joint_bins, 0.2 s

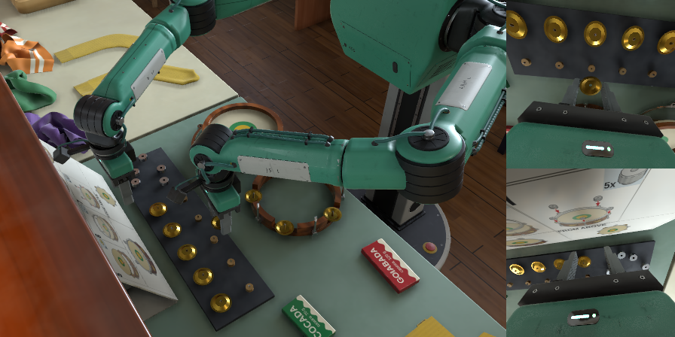R joints 87 6 -97 39 -86 82 -147, 795 -86 92, 0 1 -100, -1 -100 -1, 52. L joints 88 24 -101 82 90 -77 52, 655 94 67, 0 0 -100, -12 -99 0, 42. Torso joints 591. Base. Camera 968 675 877, -40 -58 -71, -82 58 -1

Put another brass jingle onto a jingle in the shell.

129 122 127 134 127 127 140 121 137 142 127 168 127 125 101 80 125 128 128 128
